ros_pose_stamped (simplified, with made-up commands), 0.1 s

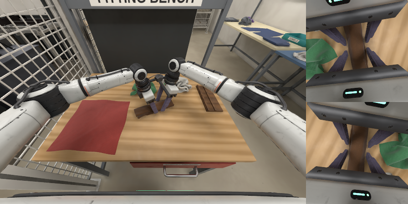R 557 -46 881, -9 25 -96, 94 34 0, 76. L 542 -2 881, 9 -25 -97, -94 -34 0, 76. Base. Head 0 49. Camera 148 0 1368, 66 0 -75, 0 -100 0
right_pose: {position: {x: 0.5573, y: -0.0460, z: 0.8812}, orientation: {x: -0.570, y: -0.811, z: -0.075, w: 0.109}}
right_gripper: {position: 0.0757}
left_pose: {position: {x: 0.5419, y: -0.0016, z: 0.8814}, orientation: {x: 0.811, y: -0.570, z: 0.107, w: 0.076}}
left_gripper: {position: 0.0762}
base: {forward: 0.0000, left: 0.0000, turn_left: 0.000}
head: {pan: -0.001, tilt: 0.850}

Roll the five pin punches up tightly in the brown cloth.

right_pose: {position: {x: 0.5573, y: -0.0464, z: 0.8780}, orientation: {x: -0.570, y: -0.811, z: -0.076, w: 0.108}}
left_pose: {position: {x: 0.5417, y: -0.0016, z: 0.8781}, orientation: {x: 0.811, y: -0.570, z: 0.108, w: 0.076}}
base: {forward: -0.0001, left: 0.0000, turn_left: 0.000}
head: {pan: -0.001, tilt: 0.849}
